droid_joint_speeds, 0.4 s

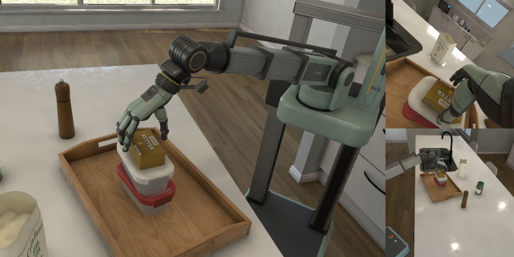R joints 21 105 155 143 -5 -69 8, 783 -278 196, 0 0 -100, 88 -48 0, 87, tips 15 -3 124, 21 102 125, 4 95 126, -13 95 122. Torso joints 651. Camera 1397 143 722, -76 -37 -54, -49 87 10

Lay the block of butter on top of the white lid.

[-0.02, 0.20, -0.023, -0.023, -0.01, -0.20, 0.00, 0.00, 0.000, 0.000, 0.000, 0.000, 0.001, 0.001, 0.000, 0.000, 0.000, 0.000, 0.005, 0.000, 0.000]
